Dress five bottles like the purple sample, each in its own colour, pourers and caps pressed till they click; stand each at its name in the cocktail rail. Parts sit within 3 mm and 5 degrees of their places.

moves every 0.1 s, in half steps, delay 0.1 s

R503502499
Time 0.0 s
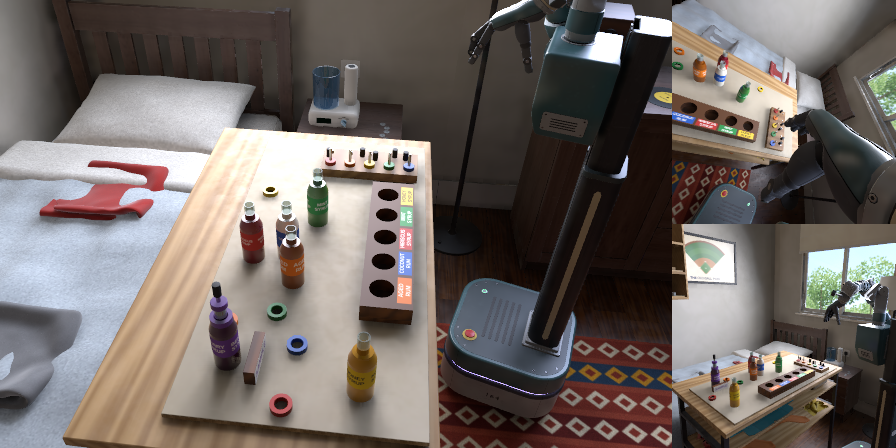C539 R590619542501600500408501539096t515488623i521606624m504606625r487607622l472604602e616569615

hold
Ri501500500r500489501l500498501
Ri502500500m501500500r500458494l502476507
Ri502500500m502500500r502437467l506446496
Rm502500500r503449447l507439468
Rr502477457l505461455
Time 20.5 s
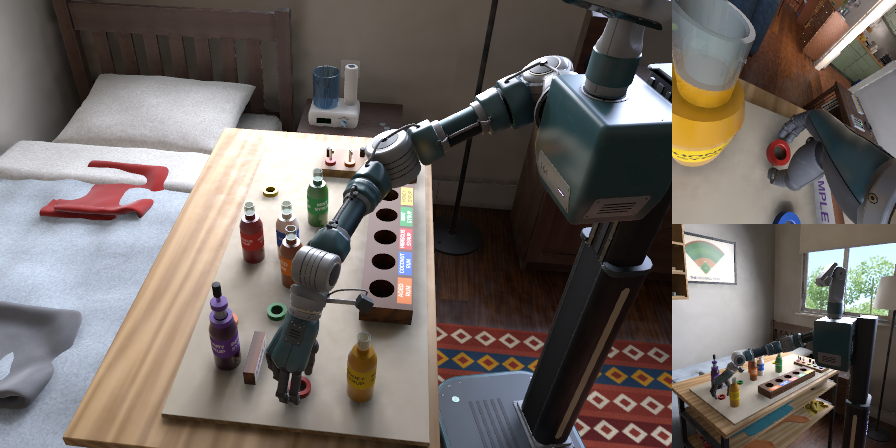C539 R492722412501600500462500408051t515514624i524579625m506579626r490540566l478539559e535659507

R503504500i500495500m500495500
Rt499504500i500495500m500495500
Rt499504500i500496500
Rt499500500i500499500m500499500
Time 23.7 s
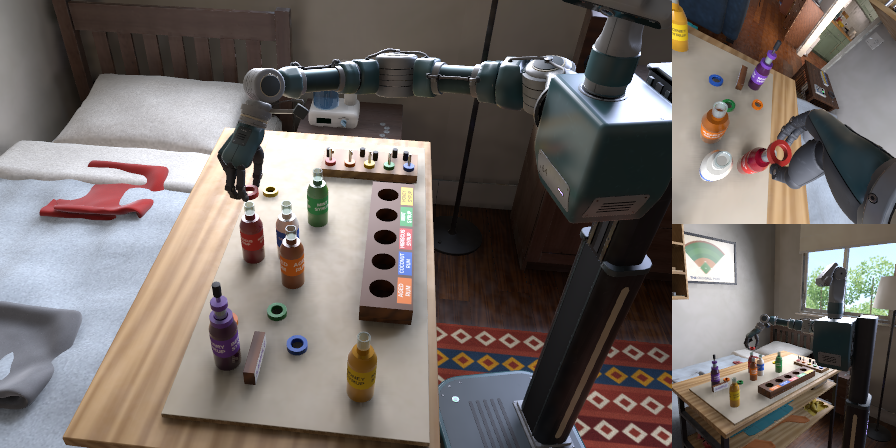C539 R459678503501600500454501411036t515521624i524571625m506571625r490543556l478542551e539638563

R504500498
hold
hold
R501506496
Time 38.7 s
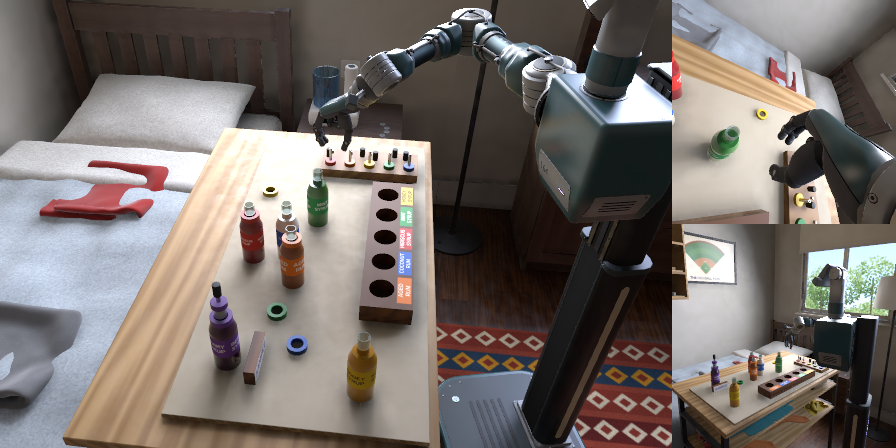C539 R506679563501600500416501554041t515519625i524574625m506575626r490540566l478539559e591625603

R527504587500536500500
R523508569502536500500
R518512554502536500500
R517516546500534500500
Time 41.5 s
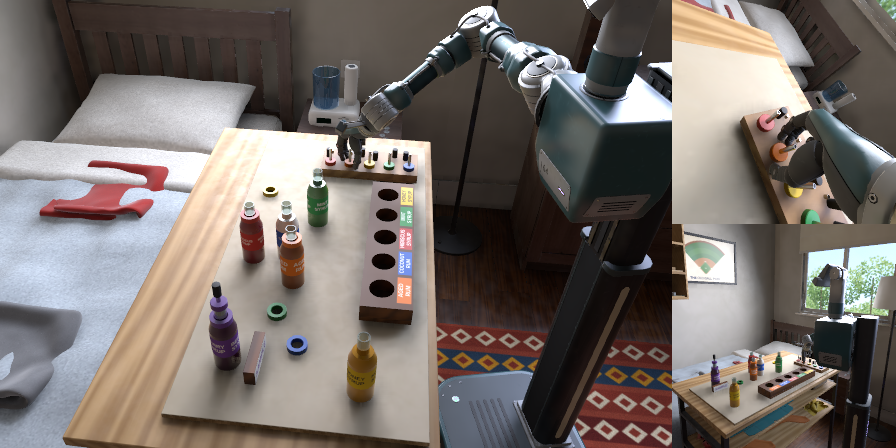C539 R515716593501600500447501585034t515522625i524571625m506571626r490540566l478539559e594627604

Rt500505500i500496500
Rt500506499m500497499
Rt501512497i499495499m500494498r500500497l500500498
Rt501510497m500495498r500500498
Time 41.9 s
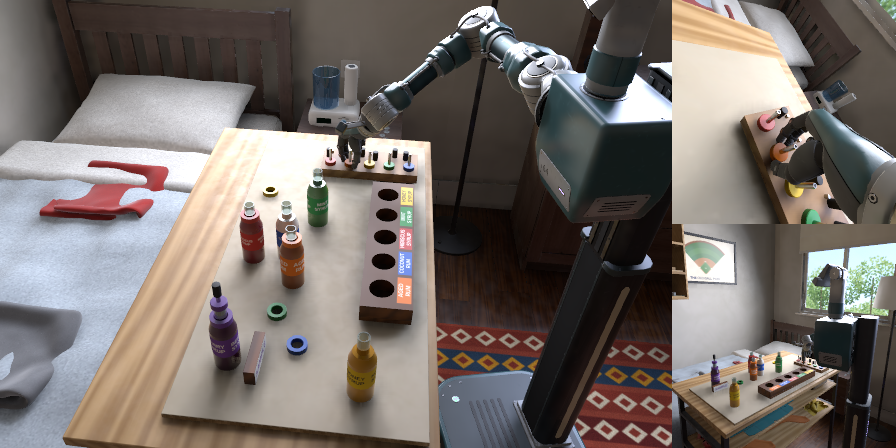C539 R515716593501600500447501585025t515527625i524567625m506566625r490540566l478539559e594627604

Rt500502500i500499500m500499500r500500499l500500499
Rt500497501i500501500m500501501r500500502l500500502
Rt500496501i500502500m500502501l500500502
Rt500496500i500503500m500503500
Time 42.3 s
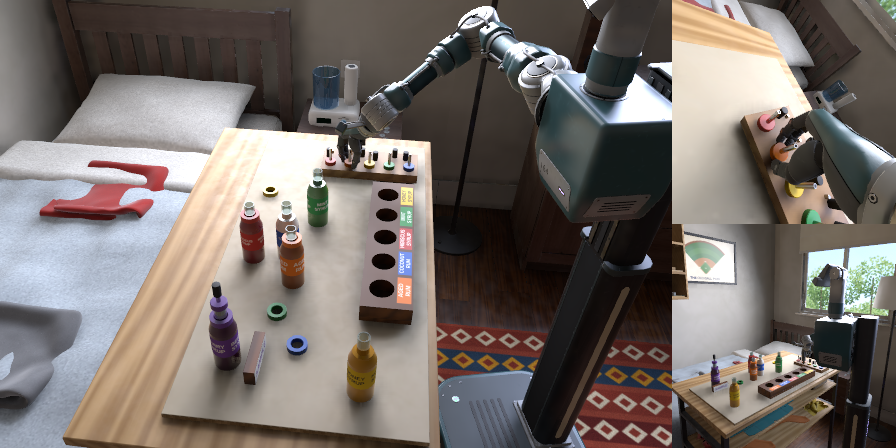C539 R515716593501600500447501585026t515526625i524567625m506566626r490540565l478539559e594627604

Rt500496500i500503500m500504500
Rt500493500i500506500m500508500
Rt500493500m500508500
Rt500494500m500507500l501500500
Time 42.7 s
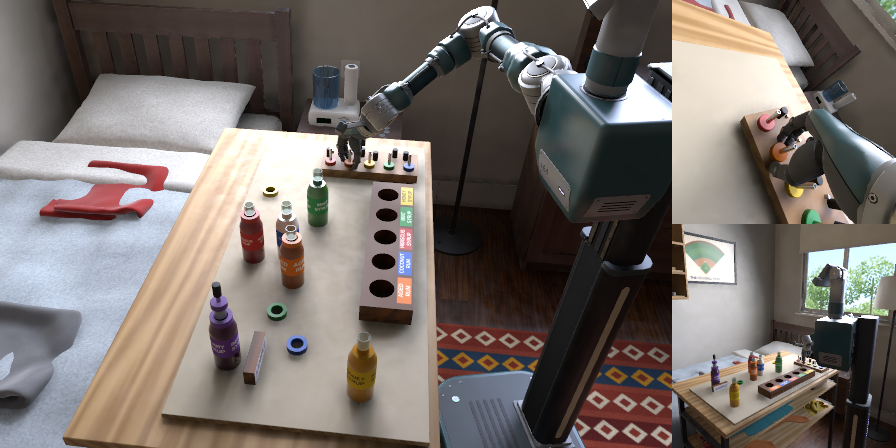C539 R515716593501600500447501585037t515520625i524572625m506572625r490540566l478539560e594627604

Rt500498500m500505500
R502500498t500501500
R502490498m500501500
R502476498
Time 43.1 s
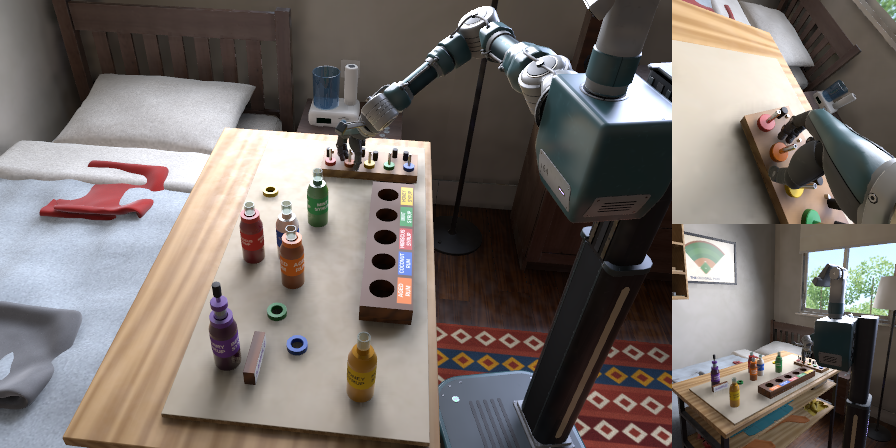C539 R515716593501600500447501585044t515517625i524574625m506578625r490540566l479540559e594627604

R502454500m500498500
R502438500m500497500
R502434498
R504444499
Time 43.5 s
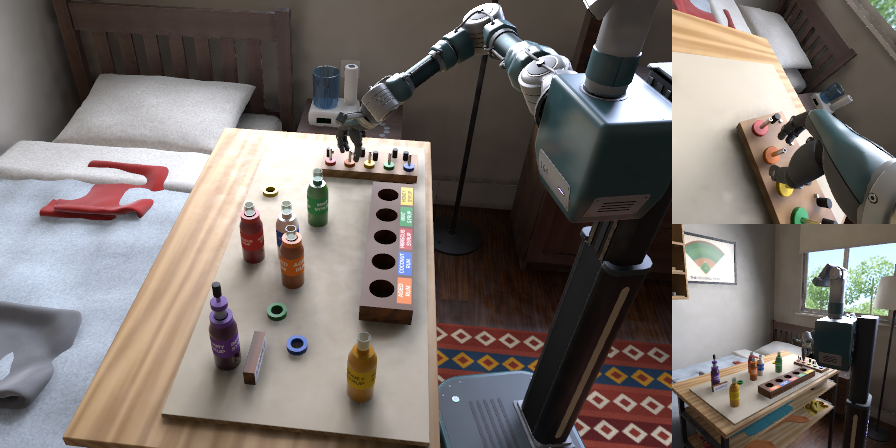C539 R515706593501600500447501585042t515518625i524574625m506576625r490540566l479540559e598624605

hold
R502496500
R502510498
R502510498
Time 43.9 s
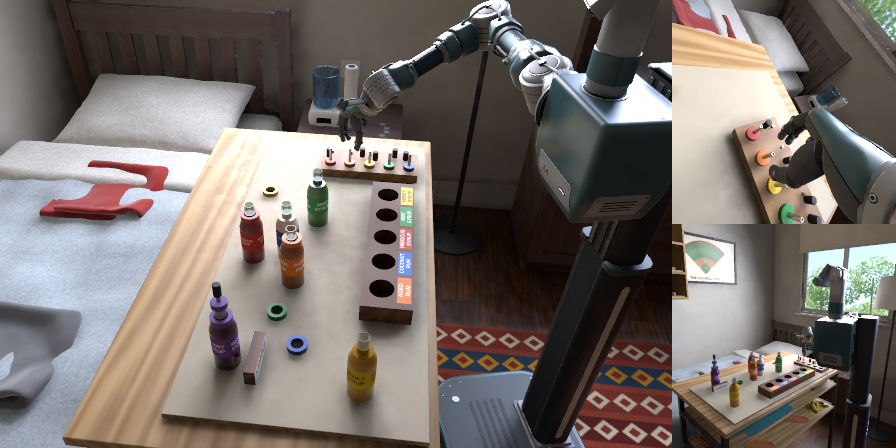C539 R515701593501600500447501585042t515518625i524575625m506575625r490540566l479540559e599623605

hold
hold
hold
R502508498
R500516498
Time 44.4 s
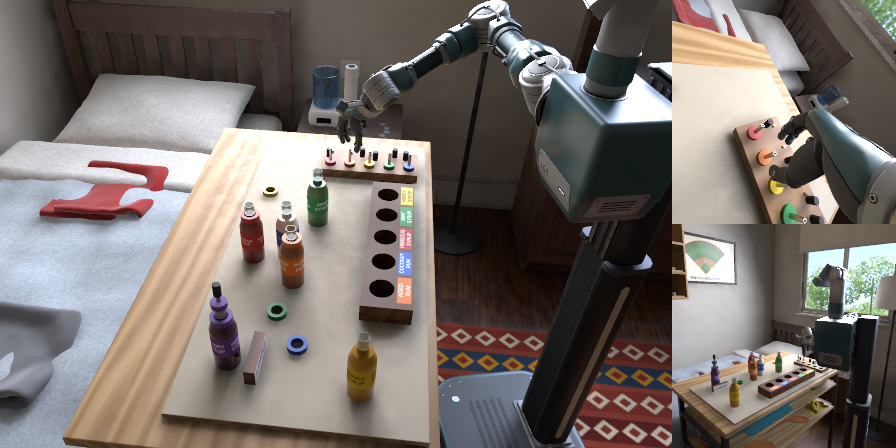C539 R515702593501600500447501585042t515518625i524575625m506575625r490540566l479540559e599624605

R500532498
R502542498
R501550496
R502548498
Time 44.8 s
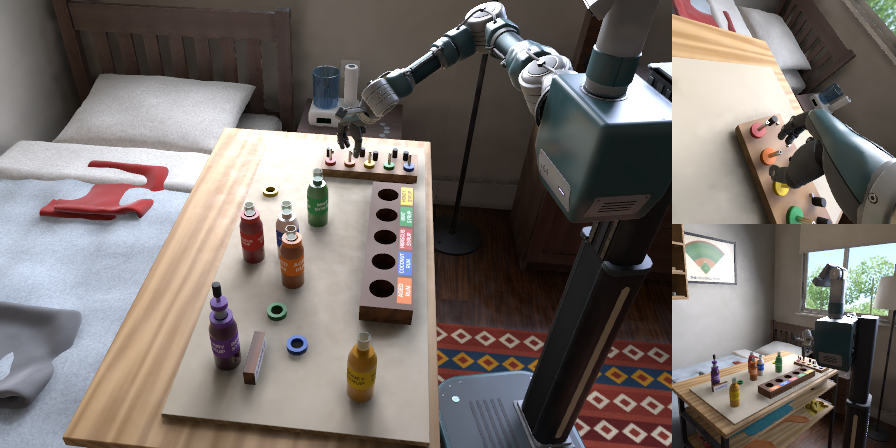C539 R515708593501600499447501585042t515518625i524575625m506575625r490540566l479540559e596626604

R502538498
R504524497
R504512499
R502506498t500503500i500497500m500497500
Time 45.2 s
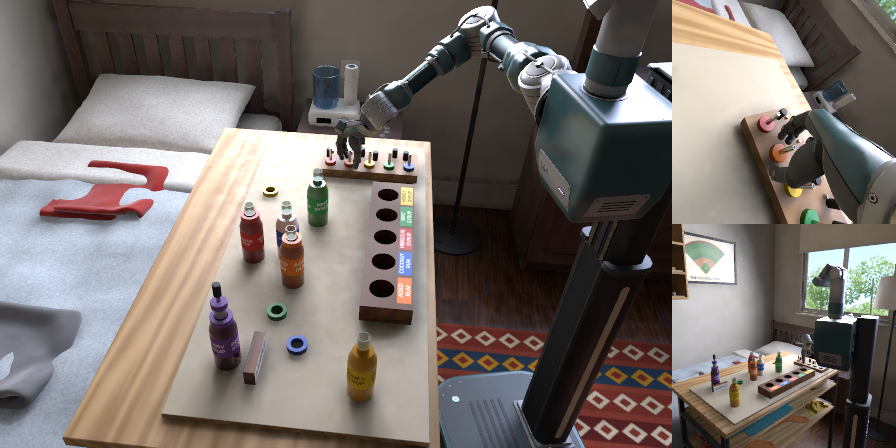C539 R515715593501600500447501585042t515518625i524575625m506575625r490540566l479540559e594627604

R502504498t500506500i500495500m500495500
Ri500495500m500495500
Rt500506500i500495500m500495500
Rt500506500i500496500m500495500
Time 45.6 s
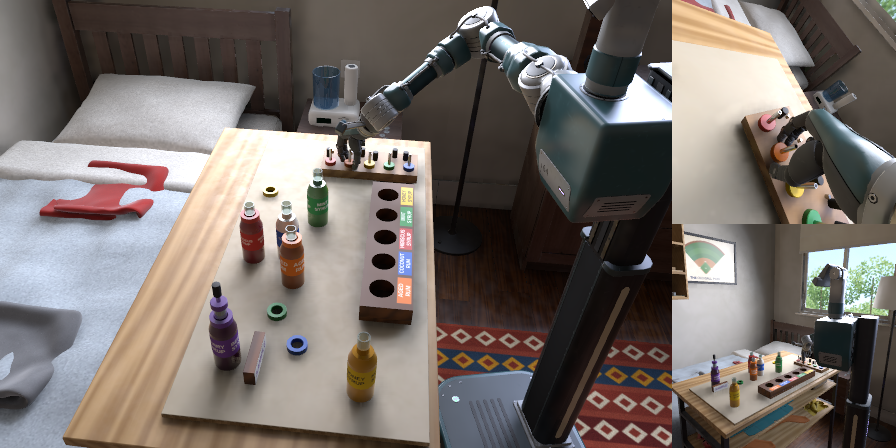C539 R515716593501600500447501585032t515523625i524570625m506570625r490540566l479540559e593628604

Rt500506498m500498499
Rt500511497i499495499m500495498r500500497l500500498
Rt501514496i499493498m500494498
R502502498r500500497l501500497
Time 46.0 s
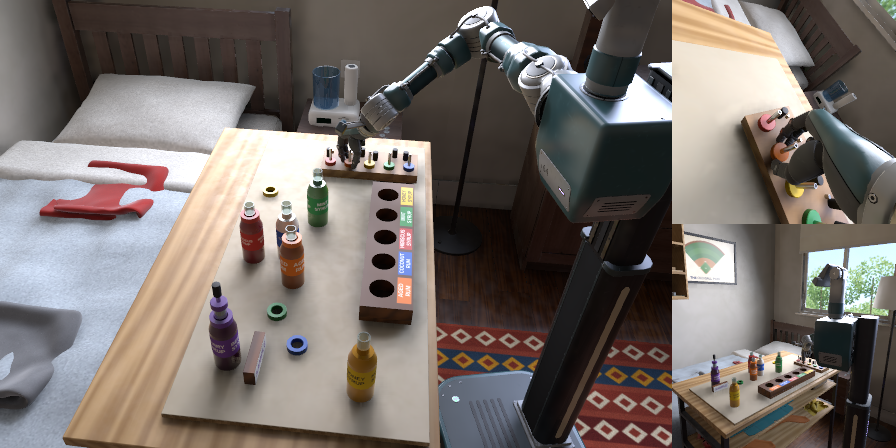C539 R515716593501600500447501585024t515528624i524567625m506567625r490540564l479540558e593628604

Ri499493498m500494498r500500497
R502504498m500494498l501501498
Rr500500497l500500498
Rl500500498
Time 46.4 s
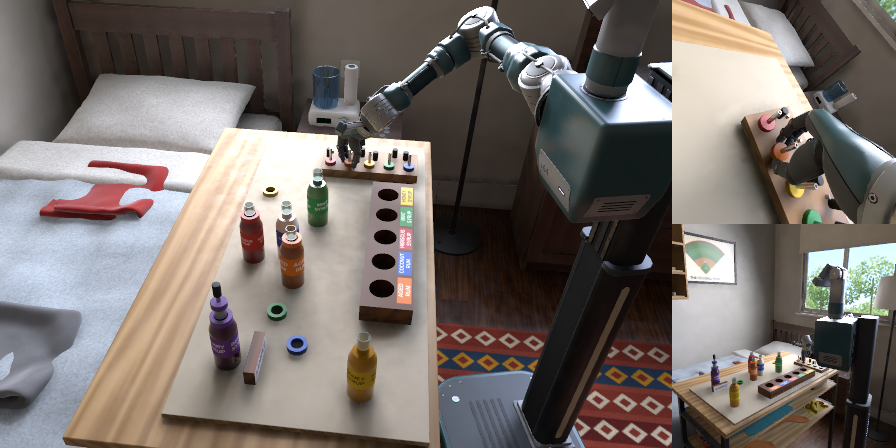C539 R515716593501600500447501585023t515528624i523566625m506566625r490540561l479540555e593628604

Rr500501497l500500498
hold
Rt501506499i500497499m500497499r500500499
Rt500501500i500499500m500499500r500499501l500500501
Rt500499500i500501500m500501500
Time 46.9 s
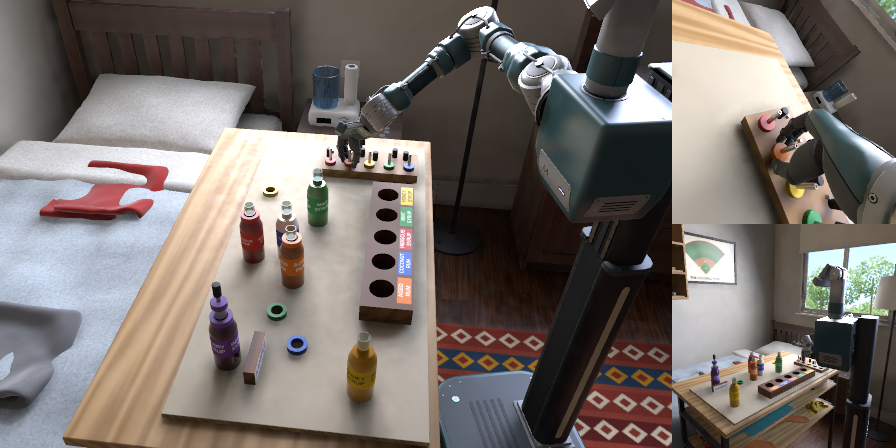C539 R515716593501600500447501585024t515528624i524566625m506566625r490540559l479540553e593628604

Rt500498500i500502500m500502500r500500501
Rt500498500i500503500m500502500
R502502498t500497500i500503500m500503500
Rt500492500i500508500m500507500r500500502l500500502
Rt500491500i500509500m500507500r500501503
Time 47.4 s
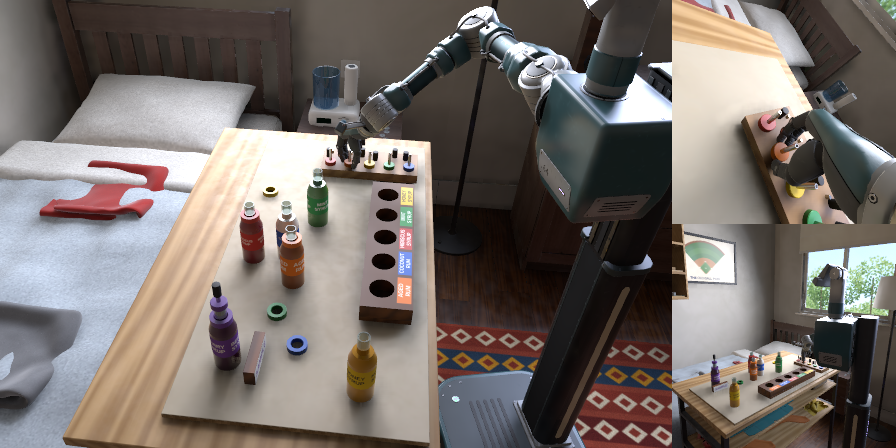C539 R515716593501600500447501585029t515525624i524569625m506569625r490540560l478540554e593628604

Rt500491500i500508500r500500504l500500503
Ri500506501m500503501r500500504
R502496498t500500501r500500502l500500502
R502486498t500502501i500502501r499500502
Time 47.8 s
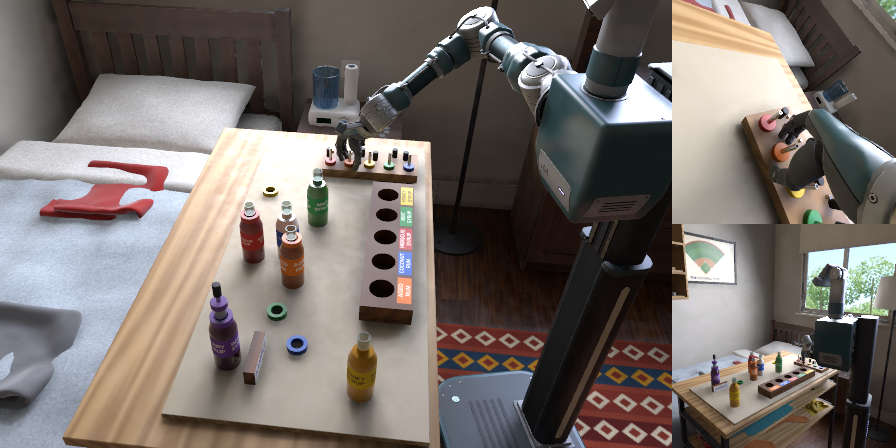C539 R515716593501600500447501585045t515516624i524577625m506575625r491540564l478540558e593628604

R502468500t500503500i500499500l501499502
R502444500t500502500i500496500m500499500r500500501l501499501
R502432500
R504436497
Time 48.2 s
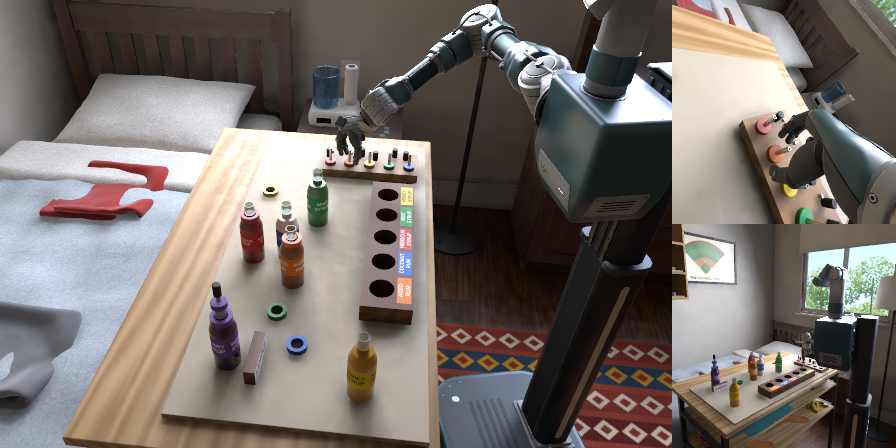C539 R514708593501600500447501585042t515519624i524576626m506576626r490540566l479539559e597625604

R504456497
R502484498
R500504500
R502512500
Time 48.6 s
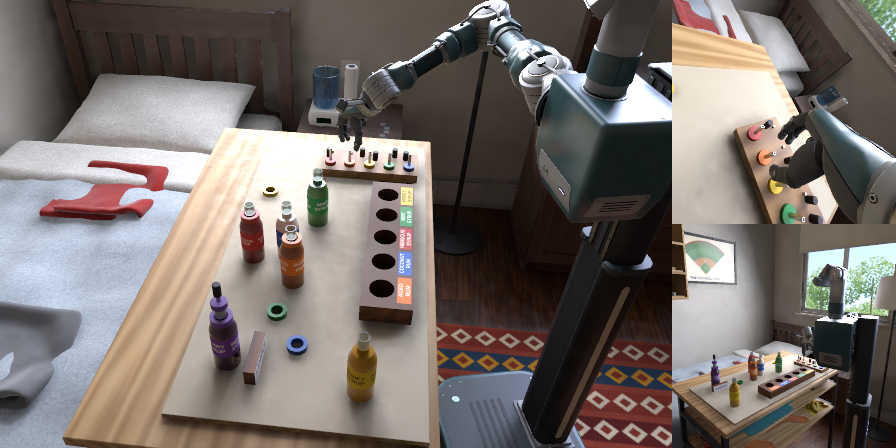C539 R515700593501600500447501585041t515519625i524575626m506575626r490540566l479539559e598624605

hold
R504504497
hold
hold
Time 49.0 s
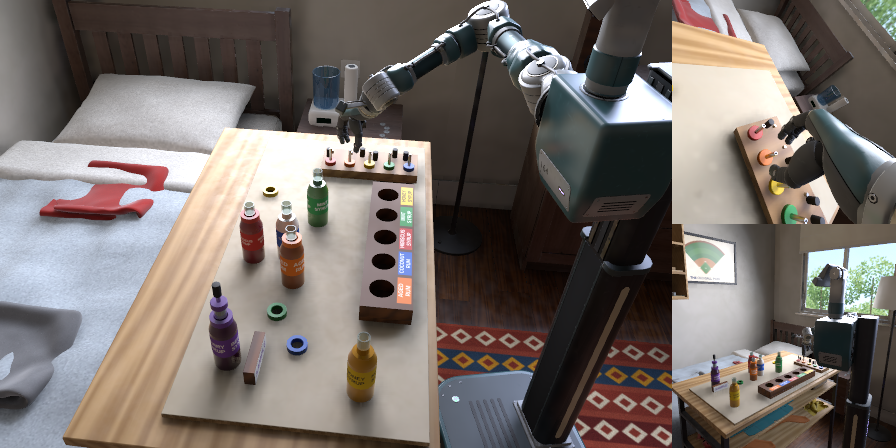C539 R515702593501600500447501585041t515519625i524575626m506575626r490540566l479539559e598624605

R502508500
R502516500
R502530500
R502542498
R502550498
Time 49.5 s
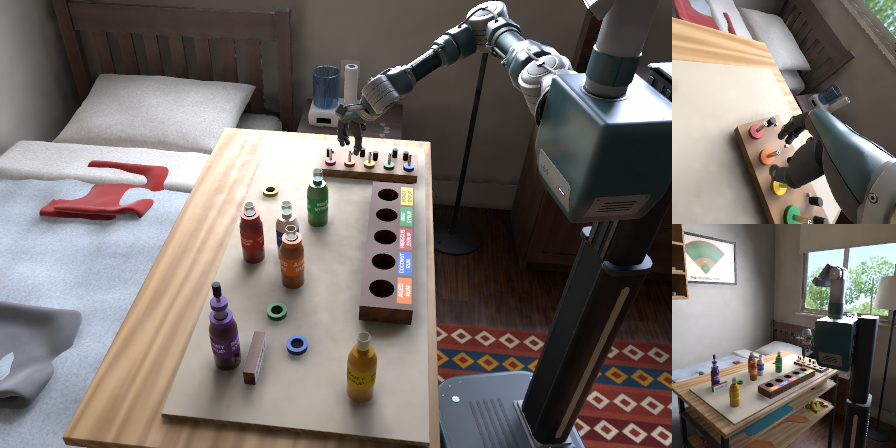C539 R515706593501600500447501585041t515519625i524575626m506575626r490540566l479539559e596625604

R502548498
R502536498
R504524497
R504512499
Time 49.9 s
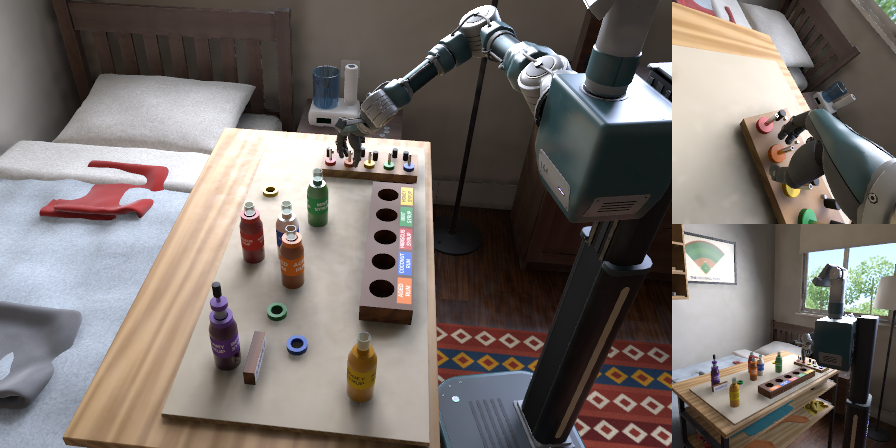C539 R515715593501600500447501585041t515519625i524575626m506575626r490540566l479539559e594627604

Rt500502500i500496500m500497500
R502502498t500505500i500494500m500494500
R502504498i500494500
Rt500505500i500494500m500494500
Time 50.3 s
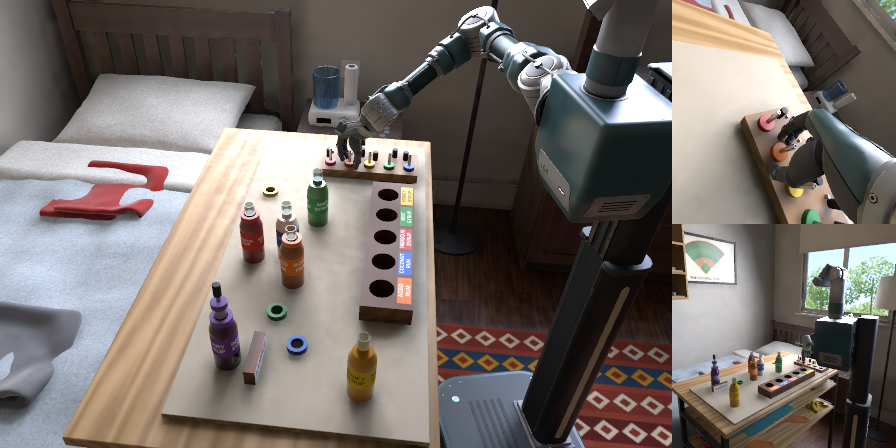C539 R515716593501600500447501585034t515522625i524571626m506571626r490540566l479539559e593628604

R502502498t500505500
Rt500502499i500497499m500498499
Rt500508498i499494498m500496498r500500499l500500499
R502500498t501512497i499492498m500494498r500500497l500500497
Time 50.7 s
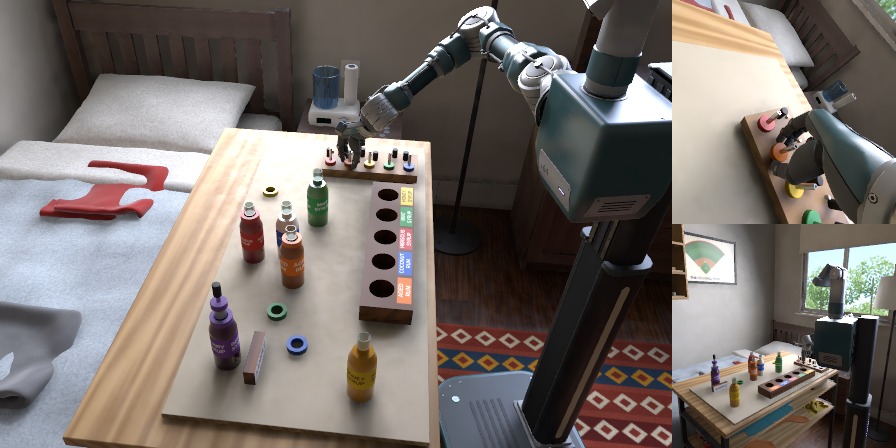C539 R515716593501600500447501585025t515526624i524566625m506566625r490540566l479539559e593628604

R502490498t501514497m500493498l501500497
R502476498r500500497
R502458498500498502500i499493498r500500497l501501498
R502442498l500500498
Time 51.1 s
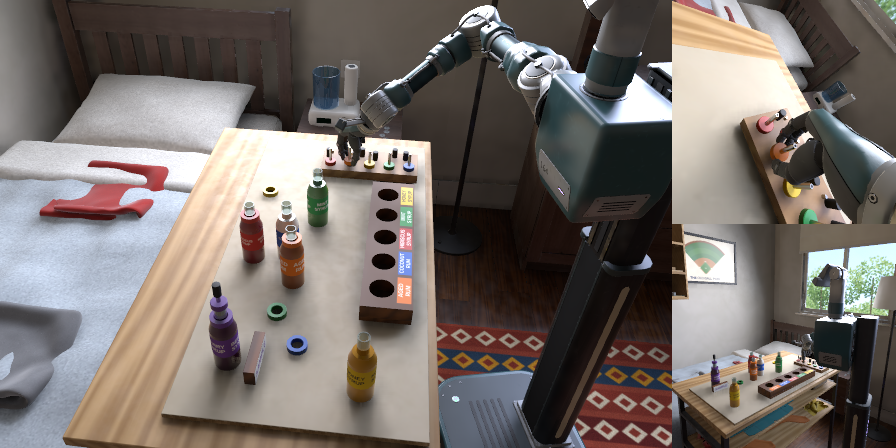C539 R515712593501600500446501584023t515528624i524566625m506565625r490540562l479539556e595626604

R501422494500496500500r500500497l500500498
R500408484500494500500t501511497r500500497l500500498
R493400467500492500500i499494499m500495499l500501498
R489406451500492500500t501510498r499501498l500501498
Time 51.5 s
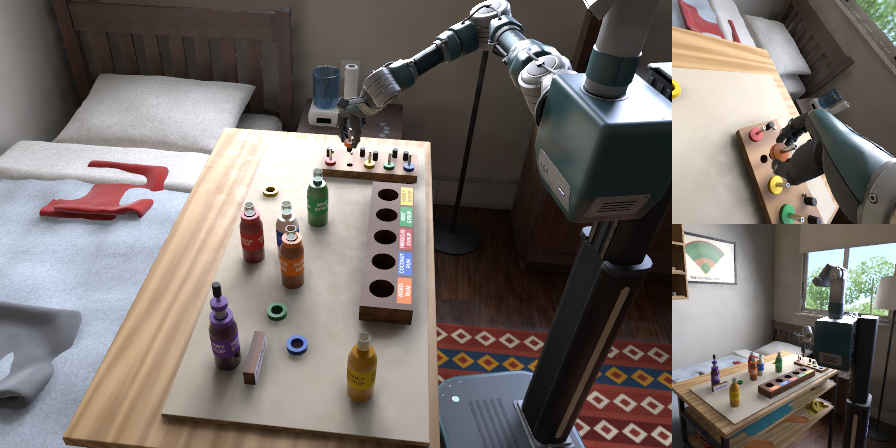C539 R514693590500600500443500582023t515527624i524565625m506565625r491540559l479540553e600622605

R484426438500488500500
R481446430500482500500t501508498i500495499m500496498r500501498l500501499
R478462422500474500500t501506499i500497499m500497499r500501499
R477472413500468500500t500505499m500498499r500502500
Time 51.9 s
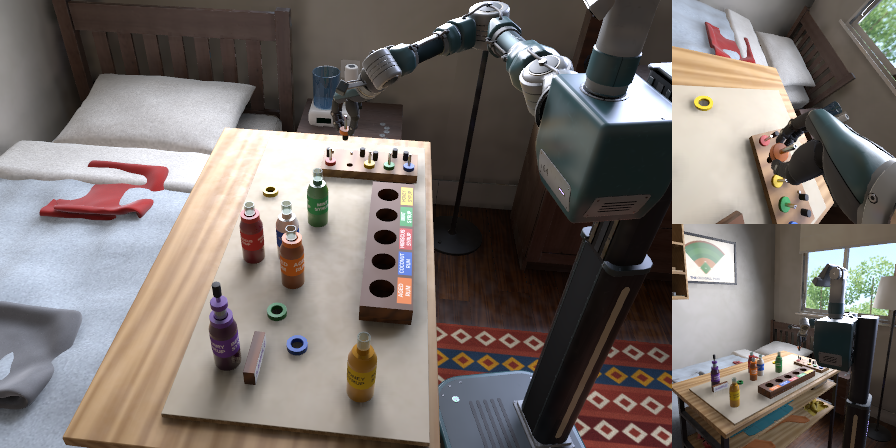C539 R510681576501600500433501575023t515527624i524565626m506565625r490541557l478541552e595624604

R475480401500468500500t500503499i499498499m500499499r500501501l500500501
R474486393500472500500i499499500r500500502l500499502
R471490389500474500500m500499500r500499503l501499503e425520475
R471490389500474500500t501507498i500497499m500497499
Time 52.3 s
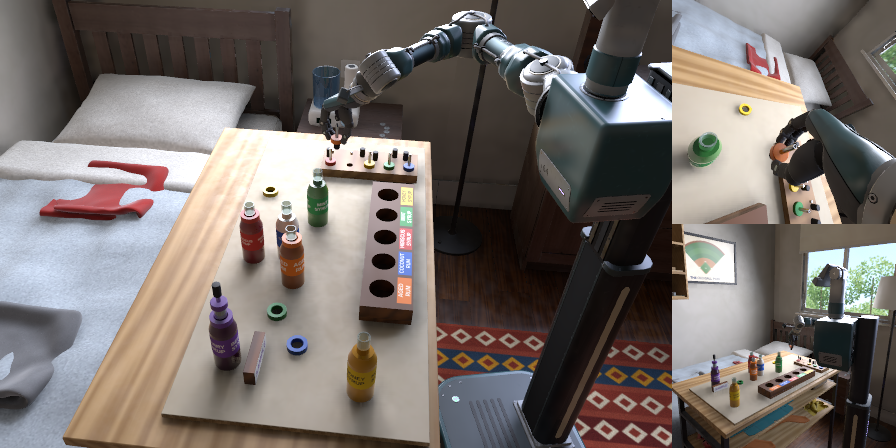C539 R504677555501600500419501559025t515526624i523566626m506566625r490542559l478540553e582629600

R471488389500474500500t501512497i500494498m500495498r499500500l501500500
R473492391500476500500t501514497i499492498m500493498r500501498l500501498
R471490391500476500500
R471490391500474500500r500501497l500501498
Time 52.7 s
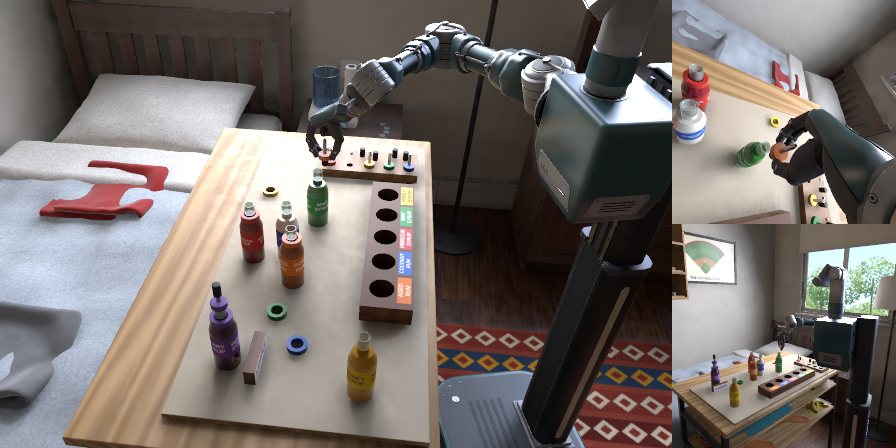C539 R497675533501600500410501544023t515528624i524565625m507565625r490542558l479541553e565634591

R471490389498474502500t501512497i499493498e429506444
R471490389498474502500t501509498i499495499m499496498e430500438
R471488391500474502500t500506499i499496499m500497499
R474490395500472500500t500504499i500497499m500498499
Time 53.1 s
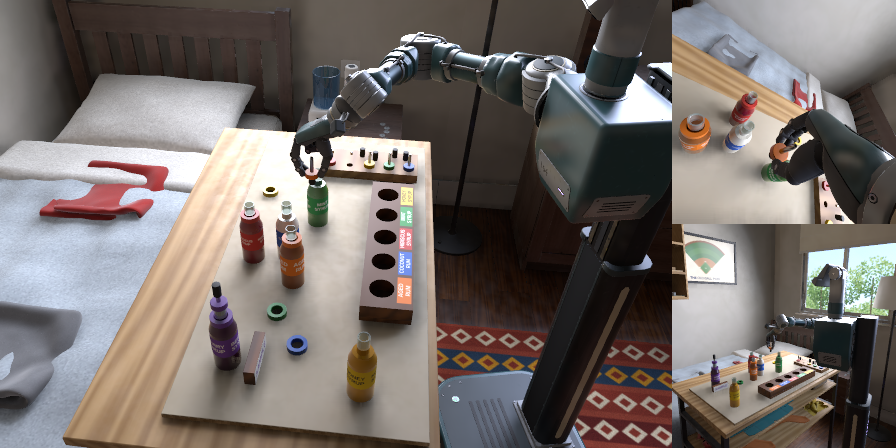C539 R491673511501600500403500526023t515527624i524566626m506565625r490543557l478542551e550635579

R475492405500468500500t500503499i500498499m500499499r500500501l500499501
R479494416498468500500t500503499r500499502l500499502
R480496422498476502500t500505499r500499503l501499503
R482500424t501510498i499496499m500496499l501500502
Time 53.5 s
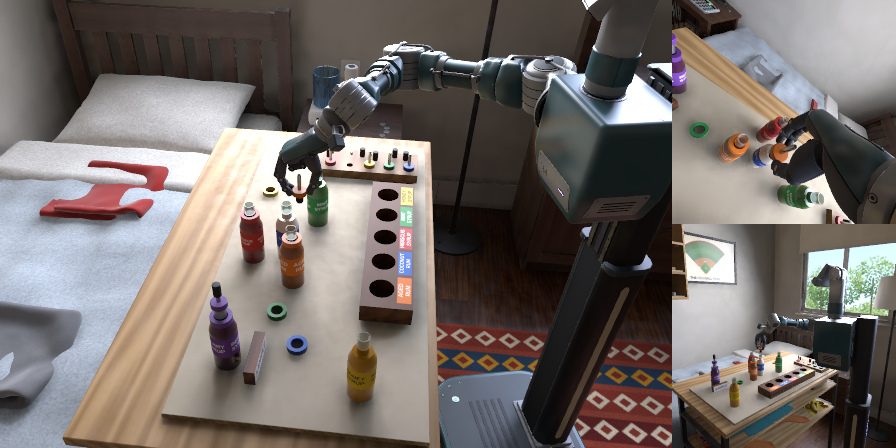C539 R486672493501600500400501506024t515526624i524566625m506566625r490542559l478540553e542636567

R484506436t501514496i499493498m500494498r500501500l500501500e468496448
R489510451500500500500r500501498l500501498
R496510476t501513497m500494498r500501497
R501510492l500500498
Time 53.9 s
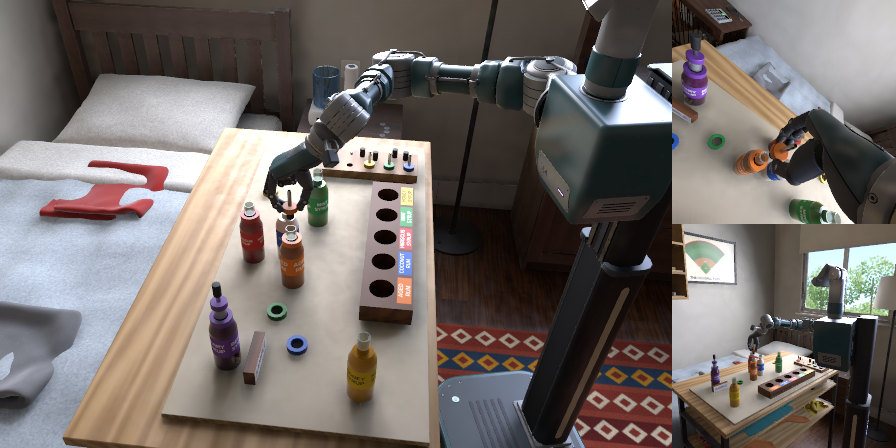C539 R483673482501600500400501504023t515528624i524566625m506565625r490542558l478541552e537637559

hold
hold
hold
R504510497t501511497i499494499r500501499
R504518499t501510497m500495498
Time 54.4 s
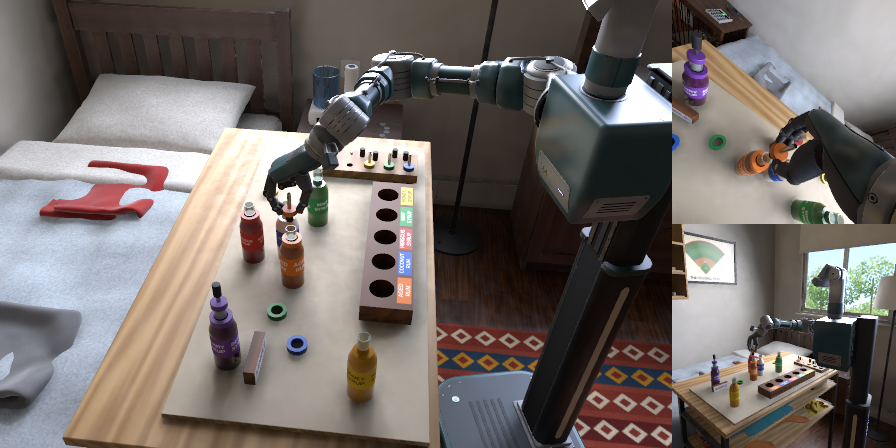C539 R483674483500600500400501505023t515528624i524566625m506565625r490543557l478541551e537637559

R504526499t501510498
R504528499t501509498l500501500
R504530499i499495499m500496499
R504528499t501508498
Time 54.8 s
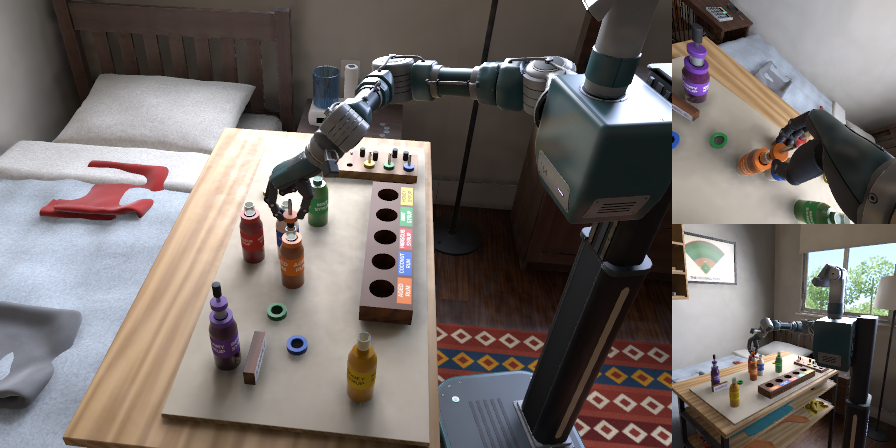C539 R483679483501600500400501505023t515527624i524565625m506565624r490543556l478542551e538640559

R502522498i499496499m500497499
R502514498t500506499i499496499
Rt500505499i499497499m500497499r500499501l501499501
hold
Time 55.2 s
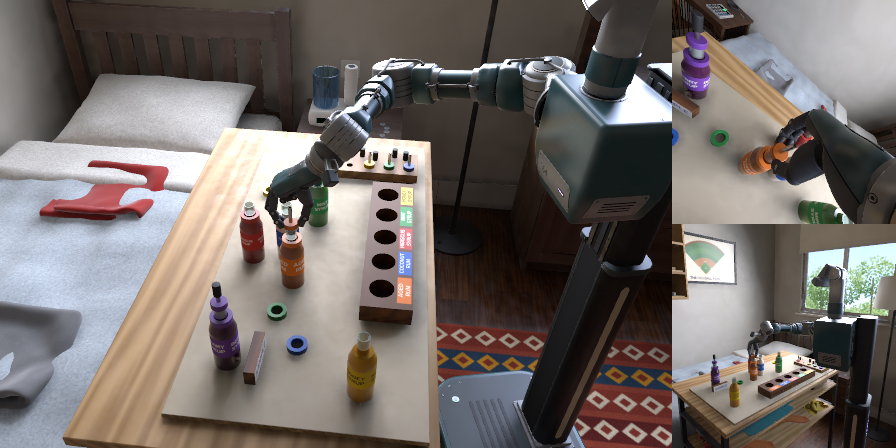C539 R483683483501600500400501505024t515527624i524566626m506565625r490543556l478542551e538642559

Rm500498499r500499502
Rt501507498i500496499m500497499
Rt501509498r499500500
Rt501510498i499495499m500496499r499501499l500500499
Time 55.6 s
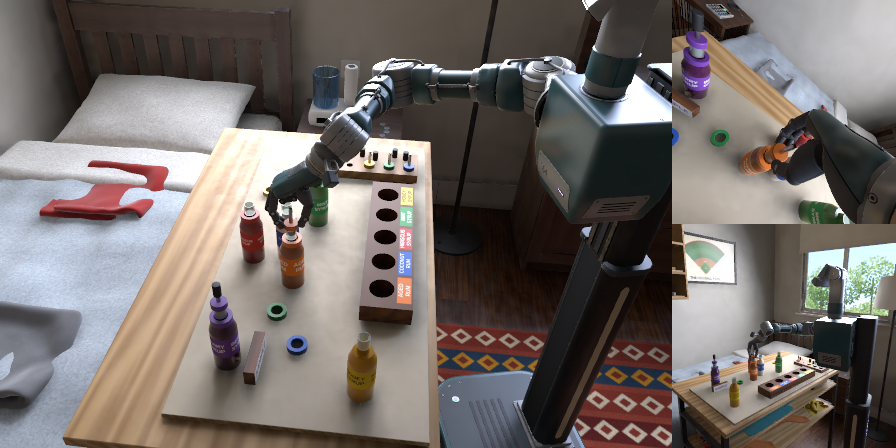C539 R483683483501600500400501505023t515527624i524566625m506565625r490542558l478541552e538642559

Rt501512497i499493498m500494498
Rr500501499l500501499
Rt501510497i499494498m500495498r500500499
Rt501509498i499495499
